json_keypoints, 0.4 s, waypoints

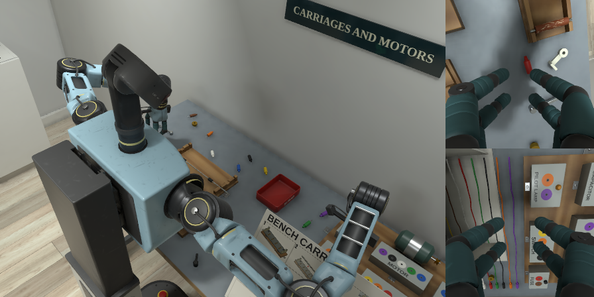R 362 -471 170, 0 0 -100, 100 -2 0, 36, tips 18 -26 131, 19 26 131, -19 26 131, -19 -27 131. L 373 390 81, -11 19 -97, 28 95 16, 24, tips 18 20 131, 19 -20 131, -19 -20 131, -19 20 131. Base. Camera -291 -622 1039, 54 52 -66, 71 -71 3
{"right": {"points": [362.3, -470.6, 290.1, 334.0, -470.2, 170.1, 390.0, -471.3, 170.0], "thumb": [18.4, -26.4, 130.7], "index": [18.6, 25.8, 130.8], "middle": [-18.6, 26.1, 131.1], "ring": [-18.6, -26.6, 131.2]}, "left": {"points": [386.3, 366.7, 197.8, 379.0, 410.9, 84.4, 366.6, 369.0, 77.5], "thumb": [18.1, 19.9, 131.2], "index": [18.6, -20.5, 131.2], "middle": [-18.6, -19.6, 130.6], "ring": [-18.6, 20.2, 130.9]}, "base": [0.0, 0.0, 0.000]}

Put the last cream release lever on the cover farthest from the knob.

{"right": {"points": [362.5, -470.7, 290.0, 333.9, -470.4, 170.1, 390.4, -471.5, 169.9], "thumb": [18.4, -26.6, 130.8], "index": [18.6, 26.2, 130.8], "middle": [-18.6, 26.5, 130.9], "ring": [-18.6, -26.4, 130.7]}, "left": {"points": [404.1, 442.9, 178.6, 384.1, 483.4, 65.2, 401.0, 443.3, 56.6], "index": [18.6, -20.9, 131.2], "middle": [-18.6, -19.1, 130.6], "ring": [-18.6, 19.4, 130.7]}}
